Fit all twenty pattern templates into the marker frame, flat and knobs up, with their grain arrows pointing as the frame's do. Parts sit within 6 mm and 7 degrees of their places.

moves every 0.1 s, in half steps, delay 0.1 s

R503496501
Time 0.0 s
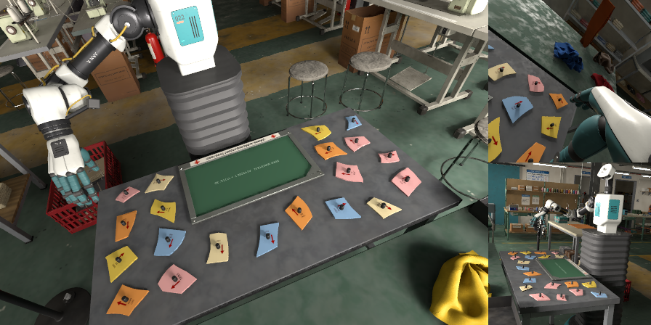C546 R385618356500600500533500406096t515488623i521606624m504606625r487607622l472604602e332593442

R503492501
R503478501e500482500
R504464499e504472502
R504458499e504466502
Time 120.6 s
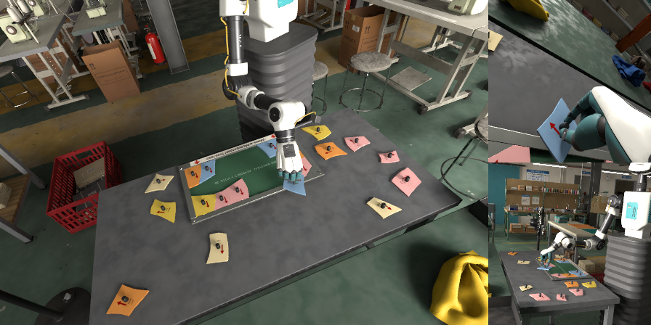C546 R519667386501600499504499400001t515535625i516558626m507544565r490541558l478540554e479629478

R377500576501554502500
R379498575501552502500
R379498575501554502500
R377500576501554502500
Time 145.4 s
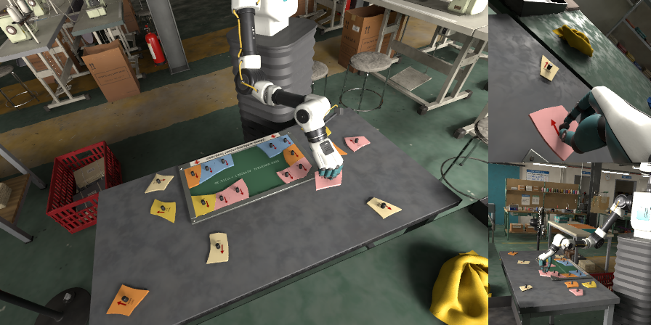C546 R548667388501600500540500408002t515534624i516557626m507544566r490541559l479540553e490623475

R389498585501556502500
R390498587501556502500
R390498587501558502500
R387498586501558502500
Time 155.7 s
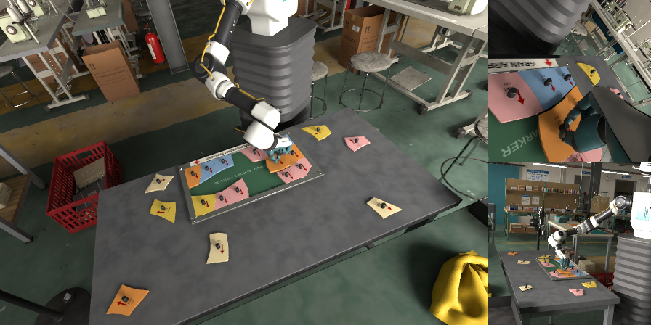C546 R511675417505600497560500580002t515534625i516557626m506544566r490541558l479541553e458602462

R497502507
R496502508500500500500
R501504504502498506500
R504506502506500513500
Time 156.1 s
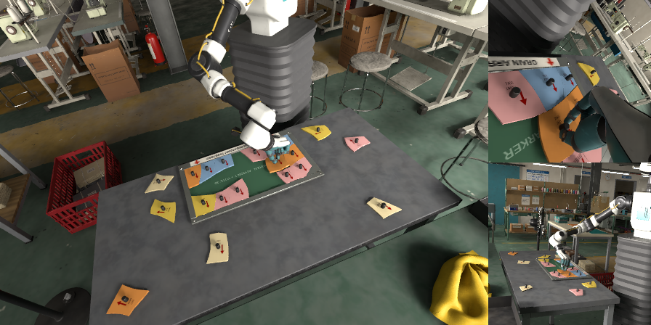C546 R510676418509599495561499580002t515534625i516557626m506544566r490541558l479541553e455600463

R507508500509500513500
R507506500508500512500
hold
R501500502501500504500
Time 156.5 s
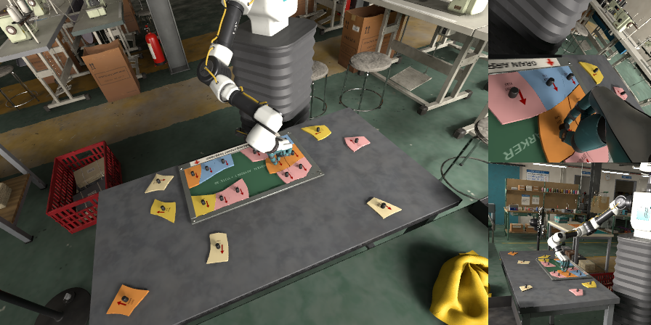C546 R511678418501600500560500580002t515534625i516556626m506544566r490541558l479541553e462605463

hold
hold
R499498503t502507498i501494498
R499496503t500502500i500498500
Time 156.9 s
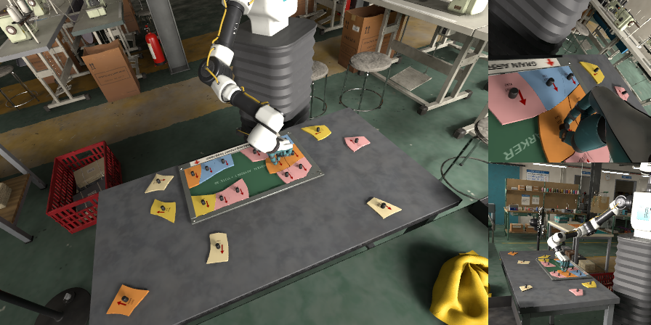C546 R510678418500600500560500580002t515534625i516556626m506544566r490541558l479541553e463605463

Rt500499500i500501500
R501494502t500497500i500503500
R501490502t500495499i499505499
R501482502t500487499i499515499m500500502r500499503l500498502
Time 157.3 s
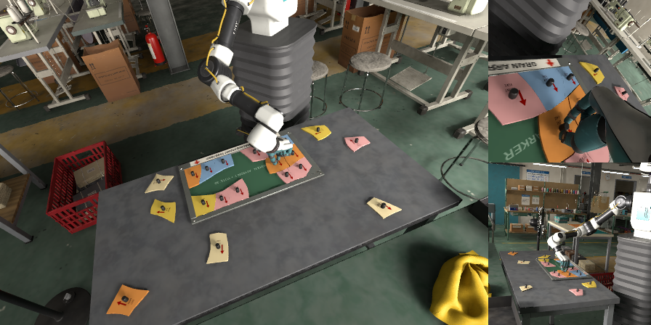C546 R510677418500600500560500580005t515531625i516559626m506544566r490541558l479541553e462605463

R501472502t500492500i499512500m500501504r500498503l500499504
R501462502i500507500m500500504r500499506
R501458502m500501504l500500503
R501460502t501501500m500500502
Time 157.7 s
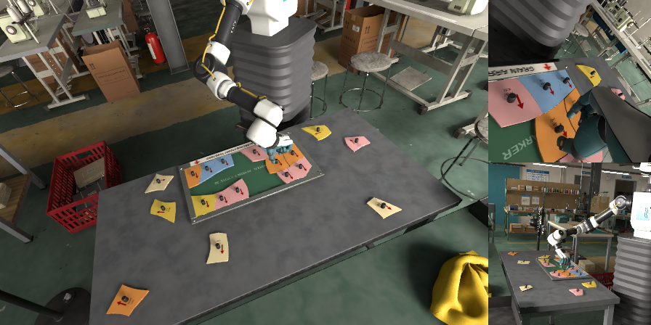C546 R510672418500600500560501580020t514522625i515571626m506544569r490540563l478540556e459602461

R501474502m500500502r500500502l500500502
R501488502m500500502
Rm500500502
Rm500500502l501499501
hold
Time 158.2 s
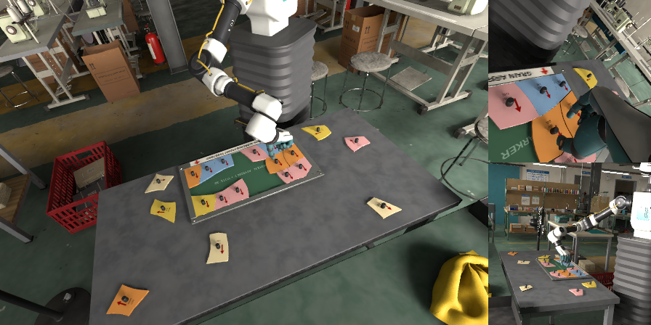C546 R510668418500600500560500580019t515523625i515571625m506544573r490540566l478540559e456598460

B501500504
Rm500500501 B503500516
B505499533
B508499549
B510499560
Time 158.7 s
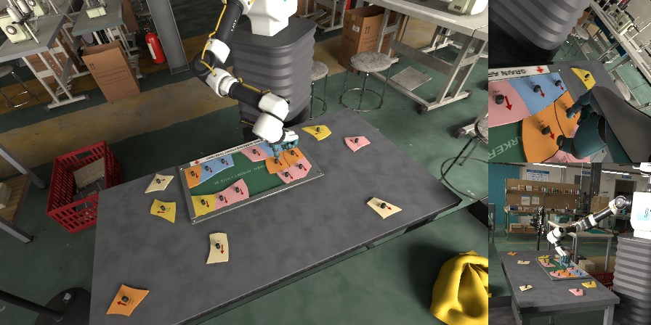C546 R517668417500600500557500582019t515523625i515571625m506544574r491540566l479539559e462598456

B511499566
B511499567
B510499563
B509499553
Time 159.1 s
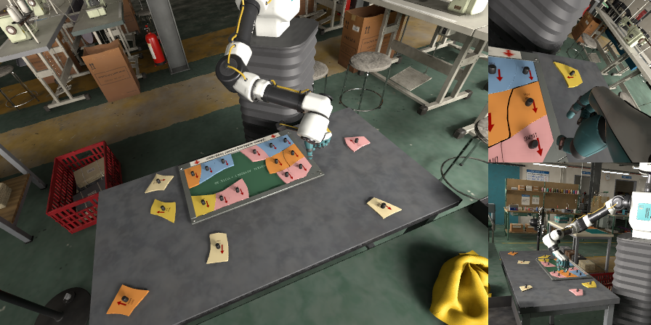C546 R546668415500600500540500591019t515523625i515571625m506544574r491540566l479539559e483598443

R498496504 B506499539
B503500521
hold
hold
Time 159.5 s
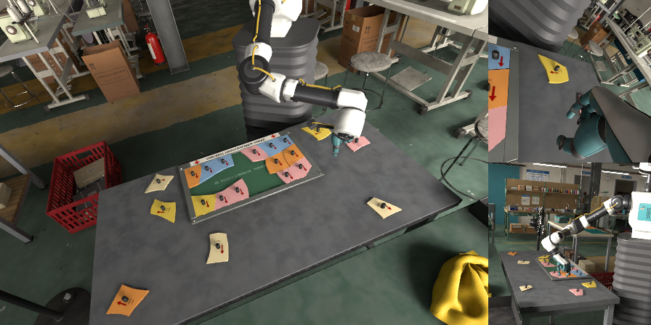C546 R564668416499600500529500596019t515523625i515571625m506544574r491540566l479539559e498598437

hold
hold
hold
R503498501500502500500
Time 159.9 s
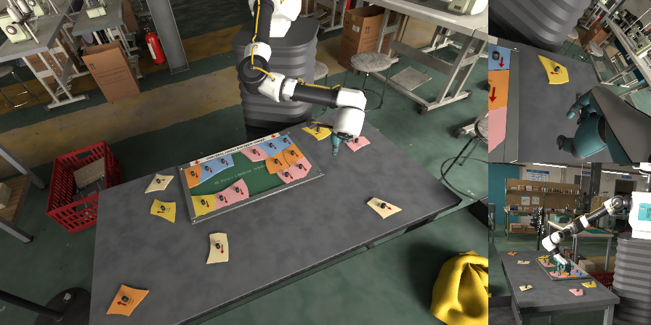C546 R563668417500600500529500596019t515523625i515571625m506544574r491540566l479539559e498598437

R504496495500510500500
R507496488500522500500
R511496478500536500500
R515496468500548500500
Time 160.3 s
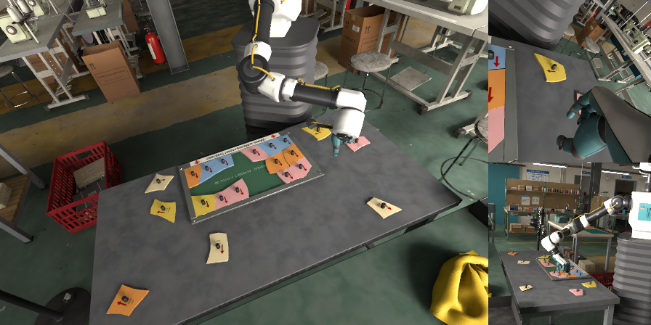C546 R564668415500600500536500593019t515523625i515571625m506544574r491540566l479539559e498597437

R518496459500560500500
R521498457499568498500
R522498454497572499500
R522496454498572501500
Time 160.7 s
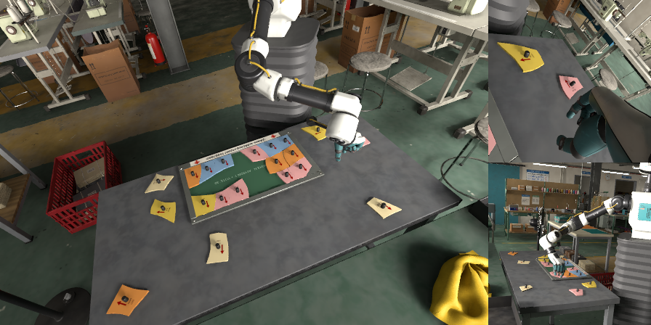C546 R568668407500600500570500572019t515523625i515571625m506544574r491540566l479539559e495593434

R523496453500572500500
R523496453499572498500
R523498453497572499500
R523496453497574499500
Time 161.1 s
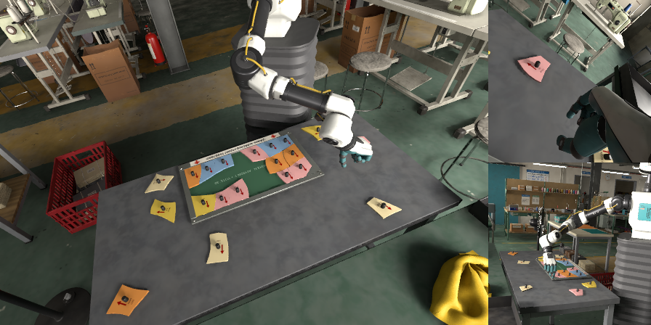C546 R572668397499600501596501528019t515523625i515571625m506544574r491540566l479539559e492590434

R523498455499574498500
R523498455499572498500
R525498454497574499500
R523496453498574501500
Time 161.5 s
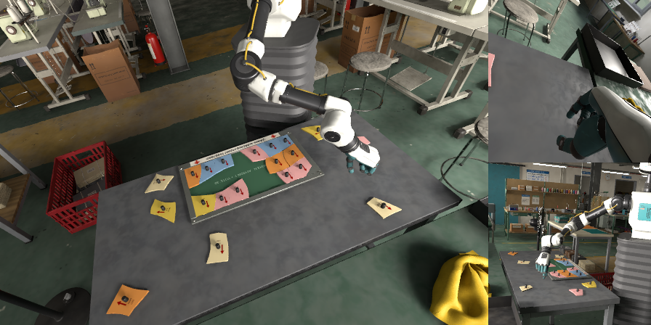C546 R577668387500600501597500477019t515523625i515571625m506544574r491540566l479539559e492595437

R525496454498574501500
R525498452498574501500
R525498454497572502500
R525498454497572502500
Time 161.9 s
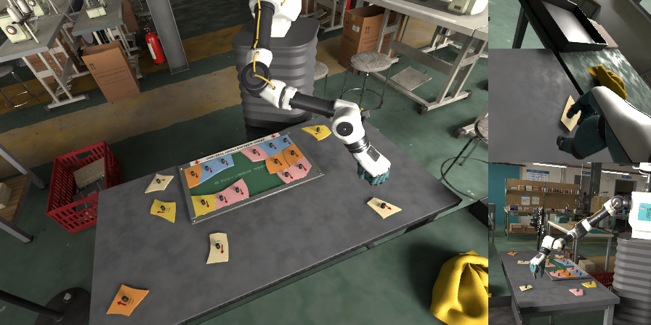C546 R581668377500600501573501432019t515523625i515571625m506544574r491540566l479539559e501607443

R523498453497572502500
R523498453498572501500
R520508462498564501500
R517518469498554501500
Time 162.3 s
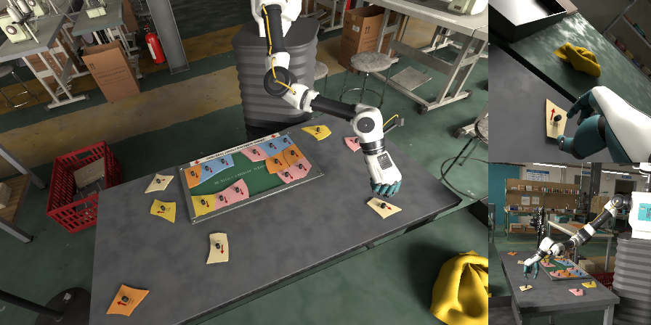C546 R586668366501600501531501405019t515523625i515571625m506544574r491540566l479539559e521613448

R511528480497538502500
R508526487498524501500
R503516498498512501500
R501502502
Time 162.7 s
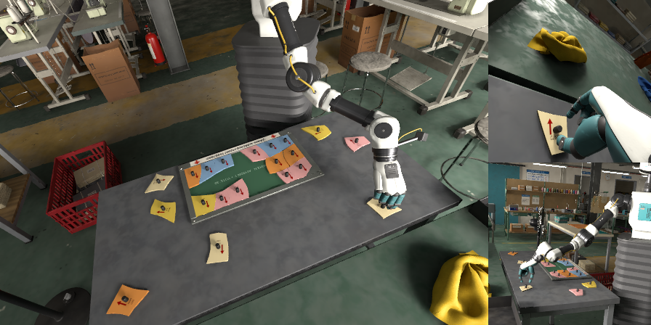C546 R589674361500600501502501400019t515523625i515571625m506544574r491540566l479539559e539611449

hold
hold
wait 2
R498494504
R499494506
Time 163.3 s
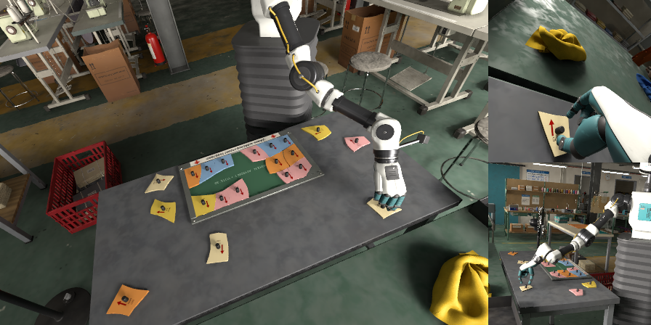C546 R589674361500600500500500400019t515523625i515571625m506544574r491540566l479539559e541610450

hold
hold
hold
R498506504t500506500i500495500
R497516502
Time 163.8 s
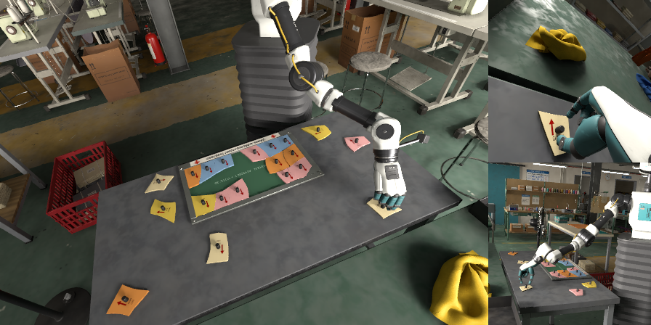C546 R589674361500600500500500400019t515523625i515571625m506544574r491540566l479539559e540611450

R497520502t500506500i500495500
R499516503500500500500t500505500i500495500
R499508506t500505500i500495500
R498500504t499505500i500494500
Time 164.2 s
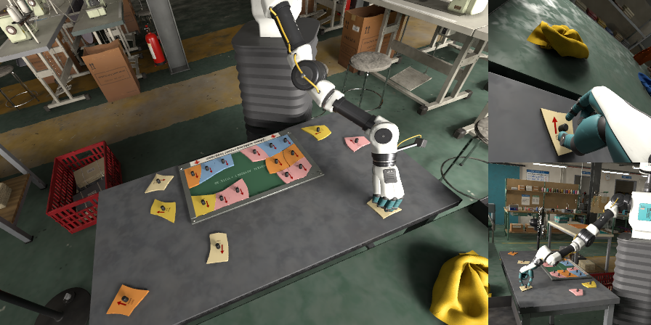C546 R589679361500600500500500400009t516530625i515565626m506544574r491540566l479539559e543610450

Rt499505500i500494500
Rt500505500i501494500
Rt500502499i500498499
Rt501506498i501494498m500500499r500501499l500500499
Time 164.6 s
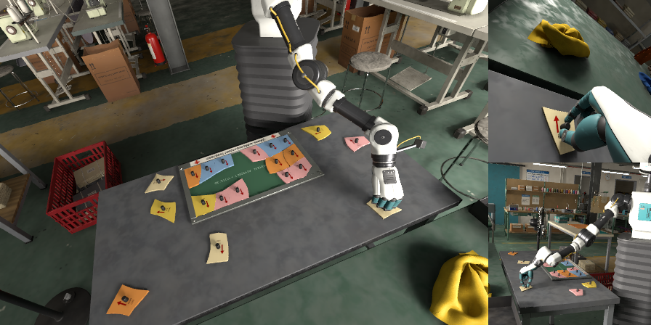C546 R589679361500600500500500400002t515534625i516559626m506544574r491540566l479539559e543610450

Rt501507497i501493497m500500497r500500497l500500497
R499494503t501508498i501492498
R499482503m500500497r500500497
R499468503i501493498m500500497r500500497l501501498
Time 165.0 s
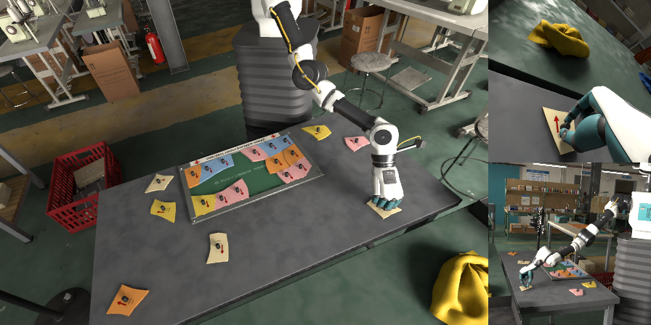C546 R589679361500600500500500400001t515535624i516558626m506544572r491540563l479539557e543610450

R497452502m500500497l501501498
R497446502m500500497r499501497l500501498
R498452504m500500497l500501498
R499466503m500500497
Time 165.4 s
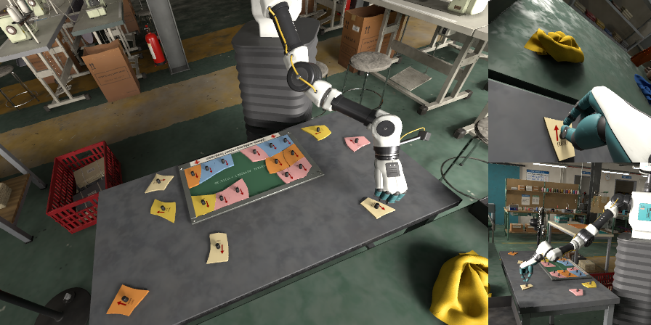C546 R589670361500600500500500400000t516540623i517553624m507544568r490540560l479540554e538611449

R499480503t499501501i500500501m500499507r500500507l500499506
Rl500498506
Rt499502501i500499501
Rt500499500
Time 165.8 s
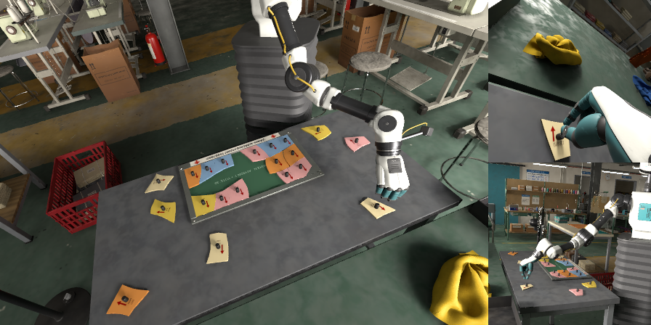C546 R589667361500600500500500400000t515540624i516554625m507543573r490540565l479539559e537611449

R495496503t500484500i499515500
R491496504i498519501
R483504504t500486500i499515500
R478516503
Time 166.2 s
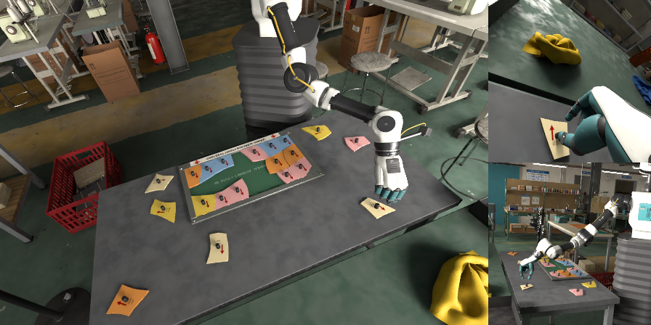C546 R588668361500600500500500400013t515527625i515568626m507543574r490541566l478539559e536611449

R478526503
R485528503
R492520503
hold
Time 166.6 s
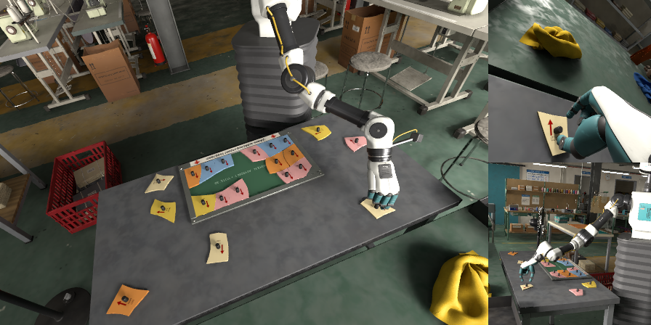C546 R584673361500600500500500400018t515523625i515571626m507543574r490541566l478539559e534612449

hold
hold
hold
R499508503t500506500i500494500
R499518503
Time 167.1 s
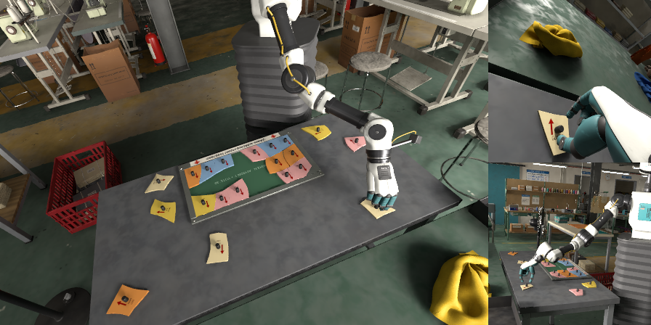C546 R584674361500600500500500400018t515523625i515570626m507543574r490541566l478539559e534612449

R501522504t500506500i500493500
R501518504t500505500i500493500
R499510503t500505500i501493500
Rt500505500i501493500
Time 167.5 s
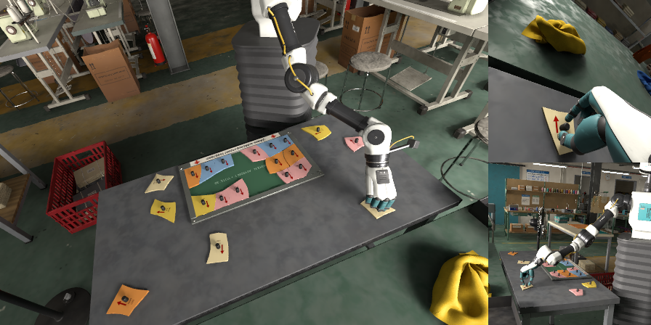C546 R584679362500600500500500400006t515531625i515562626m507543574r490541566l478539559e537612450

Rt500505500i501493500
Rt500502499i500497499
Rt501506498i501493497m500500498r500500498l500500499
Rt501507497i501492496m500500497r500500497l501500497
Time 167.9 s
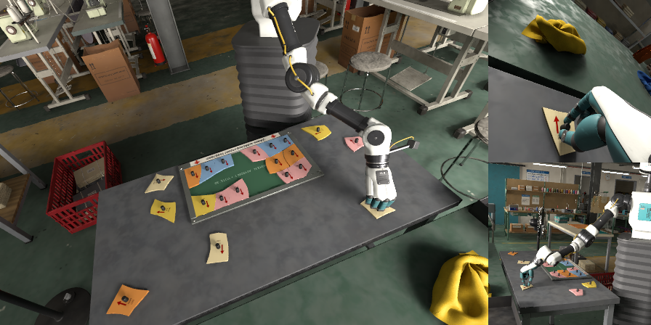C546 R584679361500600500500500400003t515533625i516558626m507543574r490541566l478539559e537612450

Rt500509498i501492498m500500497
R499492503m500500497r500500497l501501497
R499482503m500500497r500500497l501500498
R497468502t501508498m500500497l500500498
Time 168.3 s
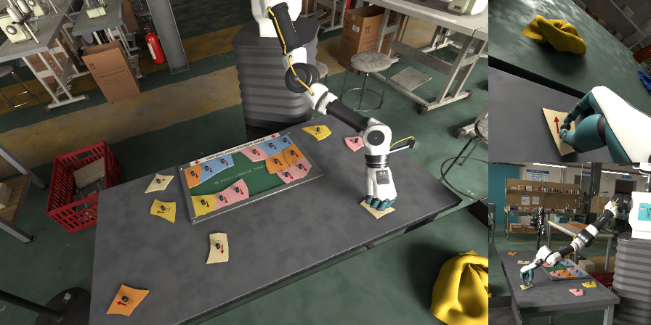C546 R584679361500600500500500400001t515534625i516557626m507544570r490540562l479539556e537612450

R497452502m500500497r500500497l500501498
R498446504
R501452504m500500497r500501498
R499466503
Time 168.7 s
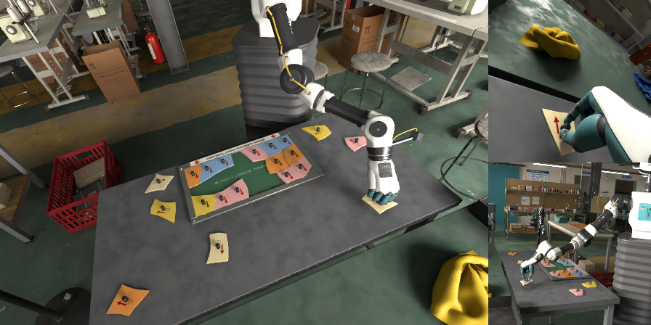C546 R584671361500600500500500400001t514534625i516557626m507544567r490540559l479540554e532612449

R499480503
hold
hold
hold
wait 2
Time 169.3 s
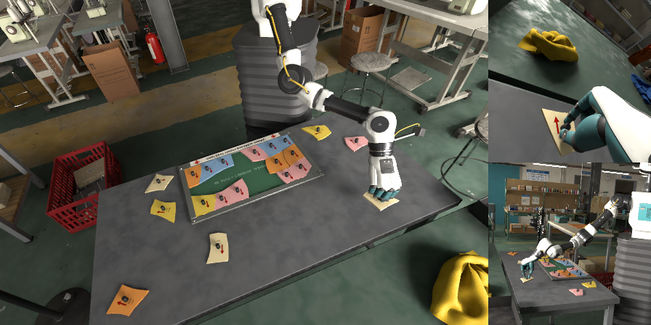C546 R584668361500600500500500400001t514534625i516557626m507544565r490541559l479540554e531612448

R500496500
hold
hold
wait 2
B501503494
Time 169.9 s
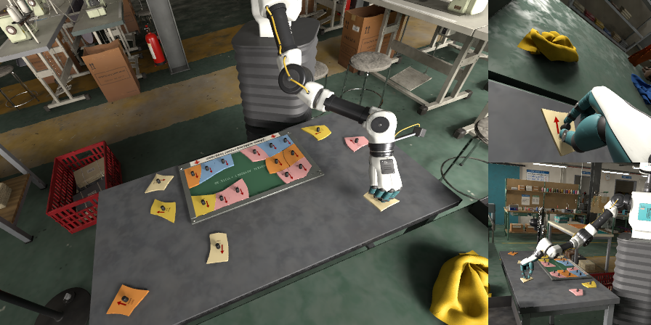C546 R584668361500600500500500400001t514534625i516557626m507544565r490541559l479540554e531612448

B502508483
B503514470
B504519458
B505525447
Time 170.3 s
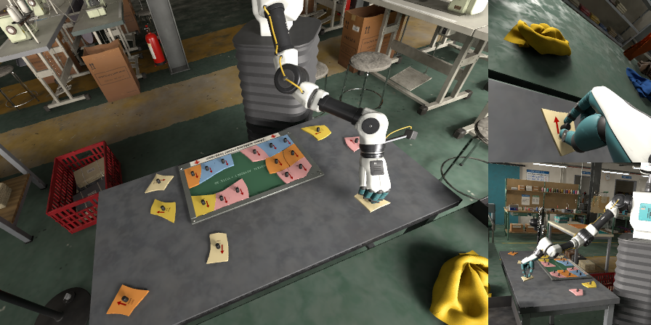C546 R575668361500600500494500400001t515534625i516557626m507544565r490541559l479540554e528612451

B506529438
B507532431
Rt502507498i501492497m500501500r499501499l500501499 B509534425
B509535422
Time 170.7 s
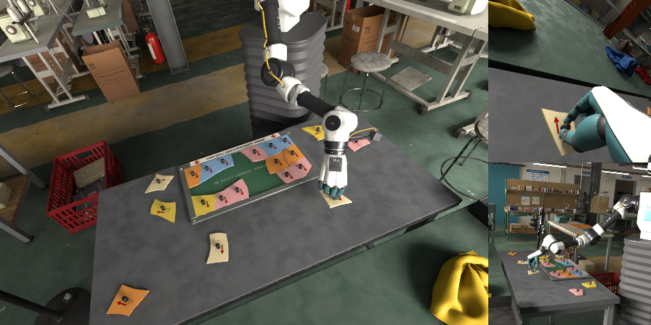C546 R547667367500600500476500403001t515534625i516557626m507544565r490541559l479540554e518612463

B509537420
B509536421
B509534425
B508533429
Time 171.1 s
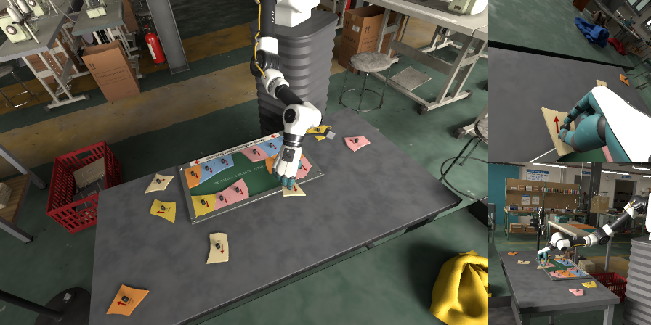C546 R515667381500600500454500411002t515533625i516557626m507545566r490542558l478541553e509612480

B507529436
B506525446
B505520455
B503515468
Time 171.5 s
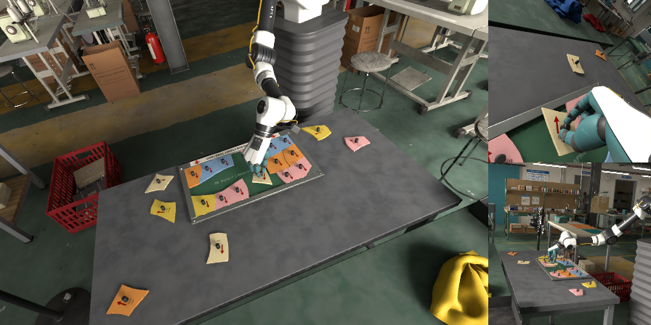C546 R492668396500600500439500421002t515533625i516557626m507545566r490542558l478541553e504612496

B501509480
hold
hold
hold
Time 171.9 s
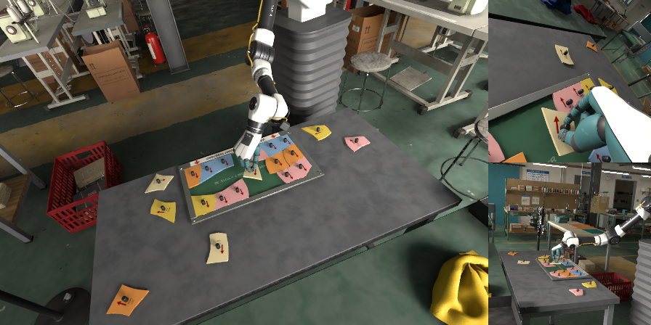C546 R487668401500600500435500424002t515533625i516557626m507545566r490542558l478541553e503612501

hold
hold
hold
hold
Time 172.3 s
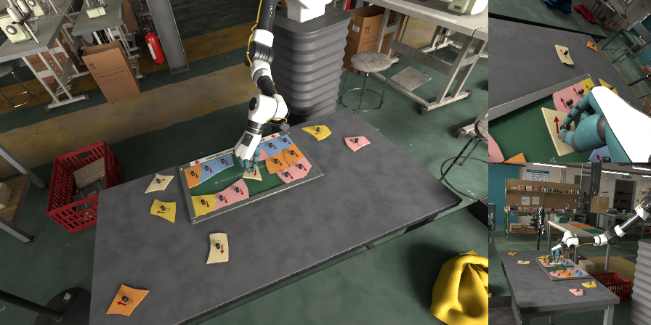C546 R487668401500600500435500424002t515533625i516557626m507545566r490542558l478541553e503612501

hold
R499496506500498500500
R492496520500492500500
R483496538500482500500
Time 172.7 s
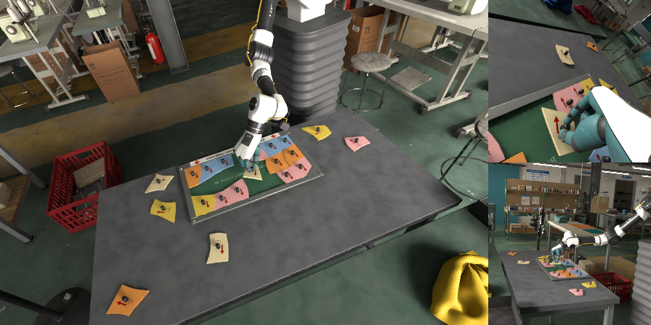C546 R487668402500600500436500423002t515533625i516557626m507545566r490542558l478541553e503612502

R469496562498470501500
R462496579500460500500
R460506590500454500500
R465518584499456498500
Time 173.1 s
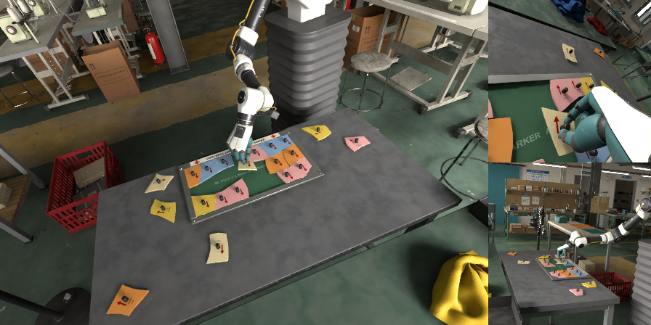C546 R480668414499600500455500411002t515533625i516557626m507545566r490542558l478541553e484611515

R472530570501464497500
R481530547502476499500
R492520524502488499500
Rt500505499i501496499
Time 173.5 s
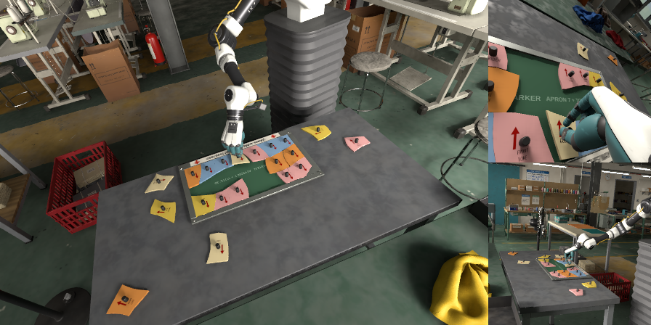C546 R474674427500600500476500403000t516538623i517551624m507545566r490542558l478541553e467600526

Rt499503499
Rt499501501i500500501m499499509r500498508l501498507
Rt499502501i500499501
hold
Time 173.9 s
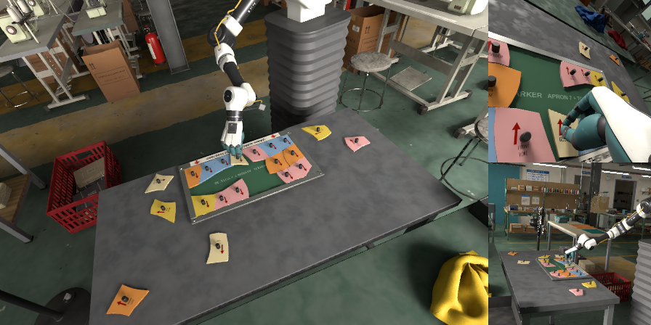C546 R474675427500600500476500403000t516539624i517552625m506543570r490540562l479540556e466600527

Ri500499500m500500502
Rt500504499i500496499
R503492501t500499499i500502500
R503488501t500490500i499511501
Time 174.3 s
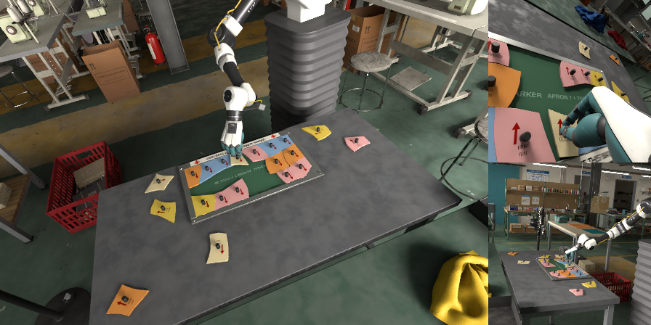C546 R474675427500600500476500403000t515539625i517551626m506543574r490540566l479539560e466600527

R501482502t500484500i499516501
R501482502i499516500
R501482502i499510499
R503486501
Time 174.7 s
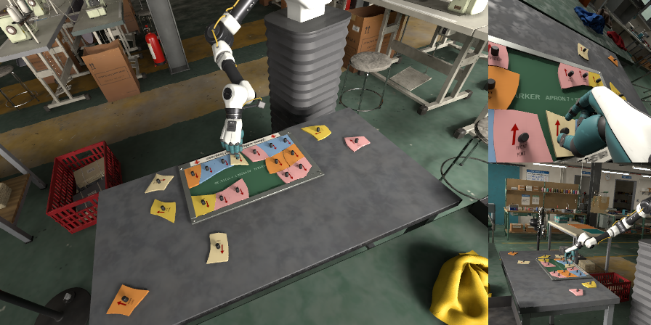C546 R474672427500600500476500403015t515525625i516567626m506543574r490540566l479539560e464597527

hold
R503494501
hold
hold
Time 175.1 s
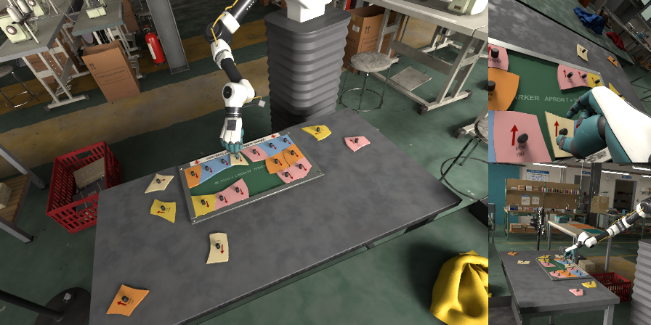C546 R474671427500600500476500403018t515523625i515570625m506543574r490540566l479539560e463596526

hold
R499498503500504500500
R495498503500508500500
R489498502500512500500
R487498502498514501500
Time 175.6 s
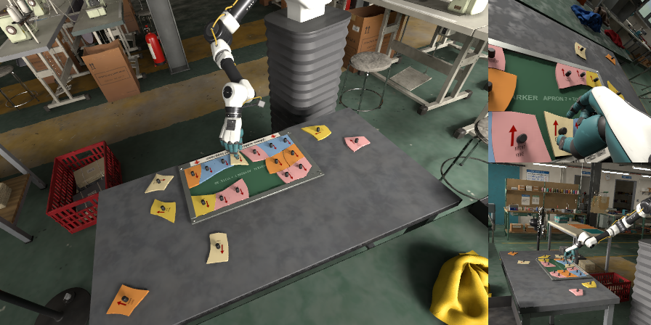C546 R473671427500600500473500404018t515523625i515570625m506543574r490540566l479539560e463596526

R489500502498512501500
R495500503501510502500
R498498501
R501496502500502500500
